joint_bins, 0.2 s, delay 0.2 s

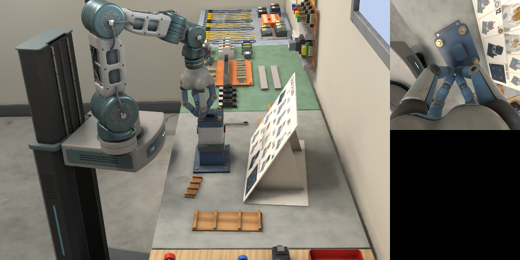R joints 67 -114 -7 124 -2 58 109, 320 71 1005, 4 8 -100, 51 -86 -4, 6, tips 0 -12 158, 12 0 158, 0 12 158, -12 0 158. Torso joints 586. Base. Camera 767 -1436 1713, -27 86 -44, 96 27 -5

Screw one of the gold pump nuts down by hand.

117 136 122 134 130 128 46 5 128 128 128 129 128 128 128 128 128 128 128 128 128 128 128 128
